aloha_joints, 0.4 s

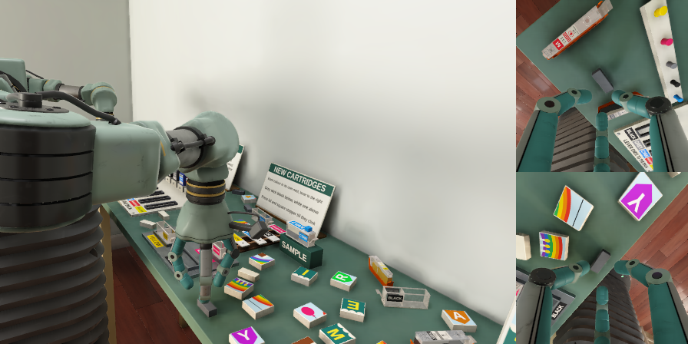R joints 115 89 -121 129 -126 103 1, 308 -428 49, 0 0 -100, -99 -10 0, 39, tips 0 -28 146, 24 14 147, -24 14 147. L joints 79 84 -83 121 -120 101 5, 348 414 49, 0 -9 -100, 100 0 0, 32, tips 0 24 146, 21 -12 146, -21 -12 146. Torso joints 267. Base. Camera 64 -918 390, 55 79 -26, 83 -56 5
[1.371, 1.470, -1.447, 2.112, -2.098, 1.763, 0.090, 0.23, 0.000, 0.024, 0.146, 0.021, -0.012, 0.146, -0.021, -0.012, 0.146, 2.013, 1.559, -2.113, 2.251, -2.193, 1.802, 0.026, 0.28, 0.000, -0.028, 0.146, 0.024, 0.014, 0.147, -0.024, 0.014, 0.147, 0.267, 0.000, 0.000, 0.000]

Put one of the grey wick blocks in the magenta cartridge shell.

[1.372, 1.470, -1.447, 2.112, -2.098, 1.763, 0.090, 0.23, 0.000, 0.024, 0.146, 0.021, -0.012, 0.147, -0.021, -0.012, 0.147, 1.953, 1.552, -2.145, 2.239, -2.204, 1.701, 0.122, 0.28, 0.000, -0.028, 0.147, 0.024, 0.014, 0.147, -0.024, 0.014, 0.147, 0.267, 0.000, 0.000, 0.000]
